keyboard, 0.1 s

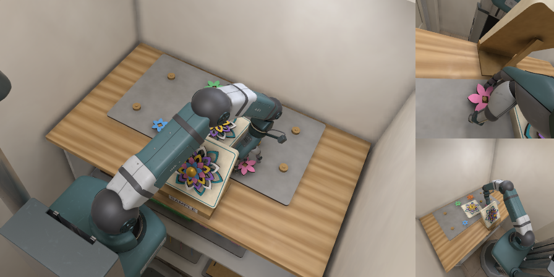R 220 1173 746, 25 97 -9, -89 19 -41, 47, tips 15 4 125, 15 89 126, 6 43 75. Base. Camera 1209, 5 81 59, 100 -7 0

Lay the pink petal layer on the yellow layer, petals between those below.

> a2 w3 x1
